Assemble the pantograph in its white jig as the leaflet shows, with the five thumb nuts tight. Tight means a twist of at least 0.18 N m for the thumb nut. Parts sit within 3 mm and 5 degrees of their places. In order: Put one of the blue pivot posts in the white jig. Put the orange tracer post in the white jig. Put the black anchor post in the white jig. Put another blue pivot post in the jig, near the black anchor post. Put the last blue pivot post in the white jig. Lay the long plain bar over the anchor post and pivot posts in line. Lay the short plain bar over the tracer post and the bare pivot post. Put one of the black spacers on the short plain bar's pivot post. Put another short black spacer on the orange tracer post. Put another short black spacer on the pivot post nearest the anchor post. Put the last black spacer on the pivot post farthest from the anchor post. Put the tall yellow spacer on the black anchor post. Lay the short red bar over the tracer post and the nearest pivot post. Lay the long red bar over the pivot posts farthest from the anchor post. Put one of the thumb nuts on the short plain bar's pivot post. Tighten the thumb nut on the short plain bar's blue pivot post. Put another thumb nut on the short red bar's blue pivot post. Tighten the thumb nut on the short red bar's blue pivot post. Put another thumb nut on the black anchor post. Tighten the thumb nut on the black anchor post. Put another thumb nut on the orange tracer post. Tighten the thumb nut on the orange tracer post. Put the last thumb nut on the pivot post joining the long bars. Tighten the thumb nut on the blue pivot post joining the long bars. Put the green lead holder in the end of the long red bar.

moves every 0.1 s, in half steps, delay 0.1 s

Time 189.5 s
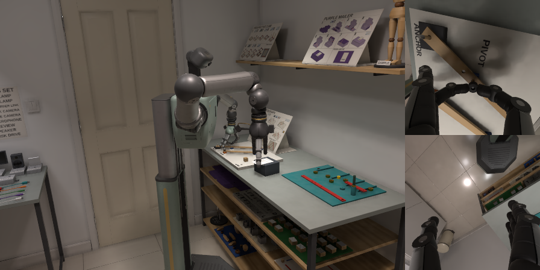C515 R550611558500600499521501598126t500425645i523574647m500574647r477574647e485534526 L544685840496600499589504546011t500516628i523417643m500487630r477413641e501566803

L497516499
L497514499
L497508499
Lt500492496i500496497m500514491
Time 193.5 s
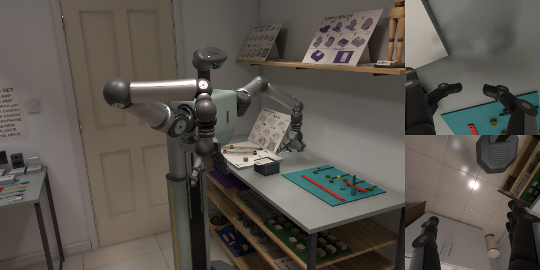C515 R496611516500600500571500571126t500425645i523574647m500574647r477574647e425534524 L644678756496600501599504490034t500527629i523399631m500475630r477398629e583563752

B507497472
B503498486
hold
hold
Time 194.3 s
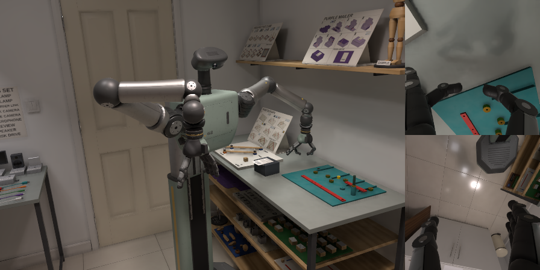C515 R488611514499600500575501566126t500425645i523574647m500574647r477574647e416534527 L652678743496600502598504483034t500527629i523399631m500475630r477398629e593563740

hold
hold
L506490487500490500500t500498500i500498498m500502500
L518484473500480500500i500499499m500503499r500500501
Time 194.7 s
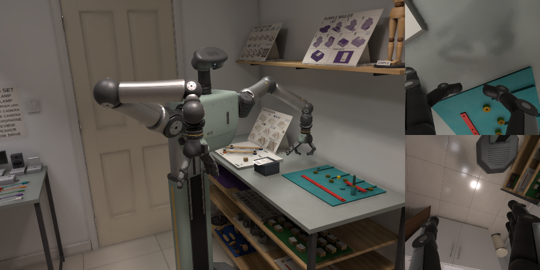C515 R488611514499600500575501566126t500425645i523574647m500574647r477574647e416534527 L653677742496600501599504486034t500526629i523399631m500475630r477398629e593563740

L528486463500472500500m500501500r500499500
L531492460500468500500t500498500m500503499r500500501
L532496458500466500500t500496499i500501500m500506498r500505504
L532500458500468500500t500501500i500498498m500501500r500501500
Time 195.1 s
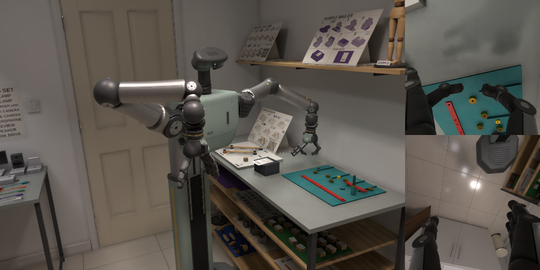C515 R488611514499600500575501566126t500425645i523574647m500574647r477574647e416534527 L660676733496600500600504509028t500524629i523400632m500479629r477399630e598566737

L532506458499468498500t500501500i500496496m500498501r500499499
L530516456501466497500i500497498
L528532463502470499500
L523548469500478500500i500496496
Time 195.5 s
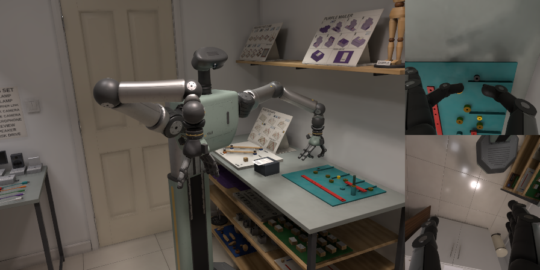C515 R488611514500600500575501566126t500425645i523574647m500574647r477574647e416534527 L667680724496600500595503532030t500525629i523400632m500477630r477398629e605571732

L511550484500488500500i500497497
L501542496500494500500i500498498
L498520501
hold
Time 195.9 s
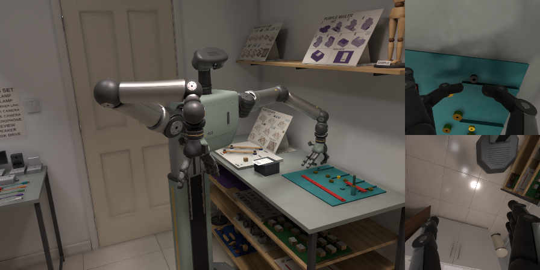C515 R488611514499600500575501566126t500425645i523574647m500574647r477574647e416534527 L669689722496600500592504538031t500525628i523398629m500477630r477398629e609575729

hold
L497498499
hold
hold
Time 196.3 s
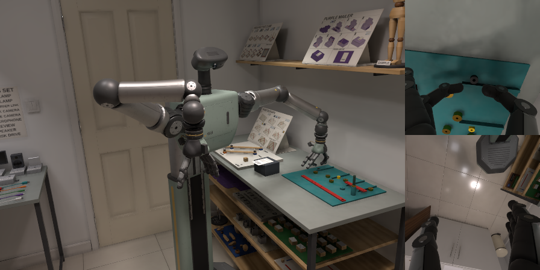C515 R488611514499600500575501566126t500425645i523574647m500574647r477574647e416534527 L669689722496600500592504538031t500525628i523398629m500477630r477398629e609575728

hold
L497498499
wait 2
L498514501
L497530499499502498500
L497532499
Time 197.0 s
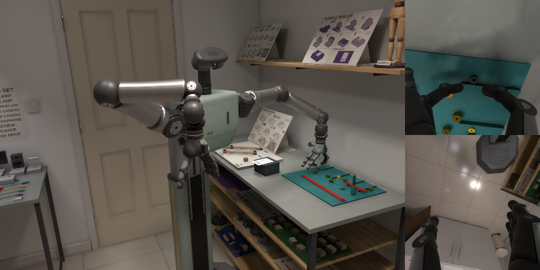C515 R488611514500600500575501566126t500425645i523574647m500574647r477574647e416534527 L669691722496600499593504538031t500525628i523398629m500477630r477398629e610577727

L498526501
L498514501
L498504501
Lt500500501
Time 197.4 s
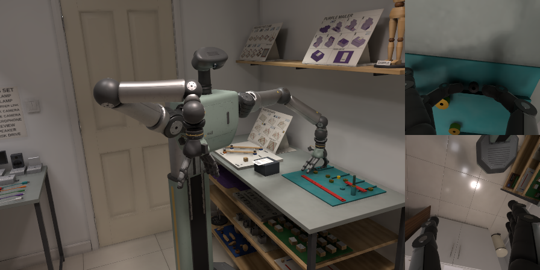C515 R488611514499600500575501566126t500425645i523574647m500574647r477574647e416534527 L669696722497600500593503537031t500525628i523398629m500477630r477398629e611578726

hold
Lt500499501m500501500
Lt500495501m500505500
L496500499t500492501m500508500
Lt500489501m500511500
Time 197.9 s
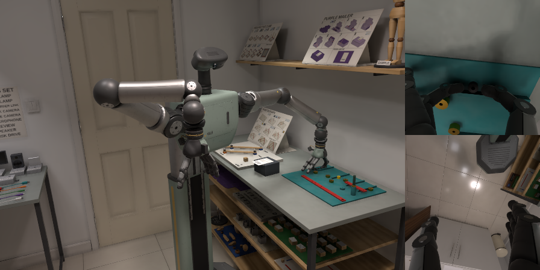C515 R488611514499600500575501566126t500425645i523574647m500574647r477574647e416534527 L669696722498600500593502537027t500523628i523398629m500479630r477398629e611578726

Lt500490500m500505500
L496502499m500505500
Lt500503499m500503498
Lt500499497i500505504m500512493r500505504
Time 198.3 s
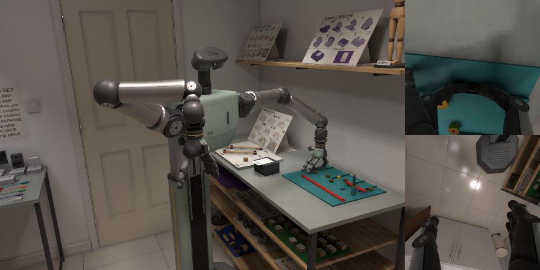C515 R488611514499600500575501566126t500425645i523574647m500574647r477574647e416534527 L669696722498600500593502537013t500516629i523398629m500485631r477398629e611578726

Lt500495494i500506505m500518488r500506505
Lt500492495i500506505m500518489r500506505
Lt500489495i500506505m500518490r500506505
Li500506505r500506505
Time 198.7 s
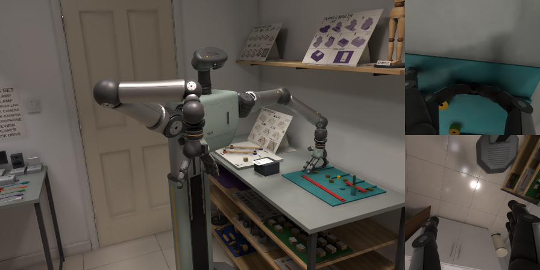C515 R488611514499600500575501566126t500425645i523574647m500574647r477574647e416534527 L669696722497600499593503537012t500518627i523402633m500489629r477402633e611578726

L498498501i500506505r500506505
L498490501i500507505r500507505
L498478501
L498458501i500506504r500505503
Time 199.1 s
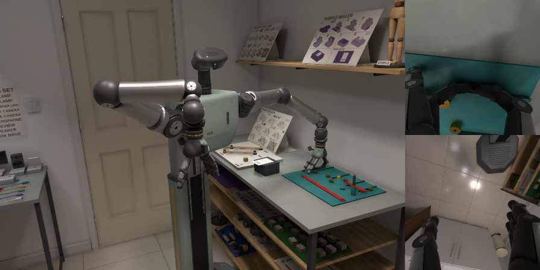C515 R488611514499600500575501566126t500425645i523574647m500574647r477574647e416534527 L669695722497600499593503537011t500517628i523408638m500489630r477408638e611578726

L498438501i500506504r500505503
L496420499i500506503r500505503e475480527
L485416494t500490495i500504502m500517490r500506503
L465436489
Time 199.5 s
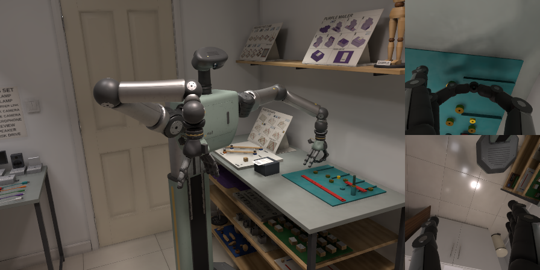C515 R488611514499600500575501566126t500425645i523574647m500574647r477574647e416534527 L668679721498600499593503537011t500517628i523416642m500489630r477415642e605572732

L448460483i500504502r500504502
L448480482m500516490r500504502
L458492487i500504502r500504502
L477498493t500491495i500503501
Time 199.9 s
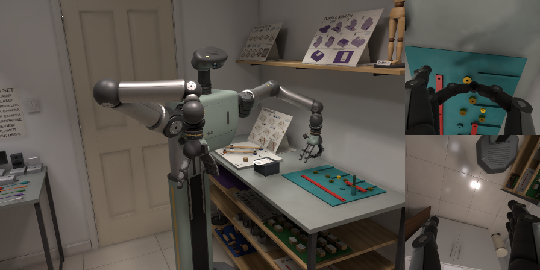C515 R487611514499600500575501566126t500425645i523574647m500574647r477574647e416534527 L658674718497600499593503537011t500517628i523419644m500489630r477420644e597568738

L491498497m500515490r500502501
Lt500491496i500502501r500502500
hold
hold
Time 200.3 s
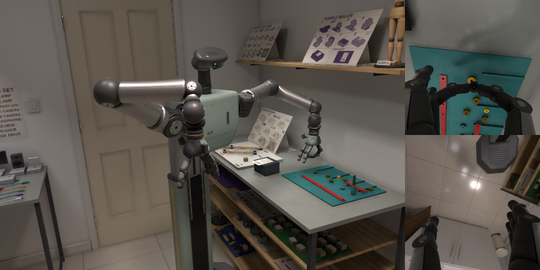C515 R488611514499600500575501566126t500425645i523574647m500574647r477574647e416534527 L657674717497600499593503537011t500517628i523421645m500489630r477423645e597567738

hold
hold
L497498503
hold
hold
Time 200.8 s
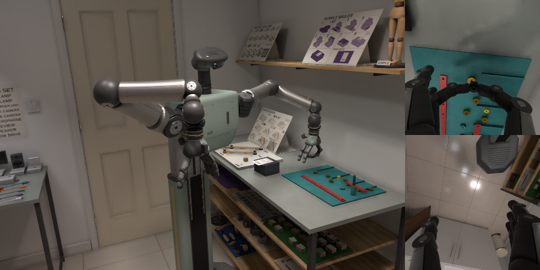C515 R488611514499600500575501566126t500425645i523574647m500574647r477574647e416534527 L657674718497600499593503537011t500517628i523422645m500489630r477423645e597567738

hold
B497501503
B488505511
B474509521
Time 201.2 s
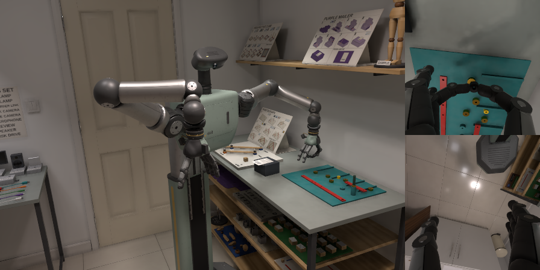C515 R489611514499600500574500567126t500425645i523574647m500574647r477574647e417534528 L655674721497600500592503539011t500517628i523422645m500489630r477423645e595567742

B462513532
B452516541
B445518547
L500500500 B442519549
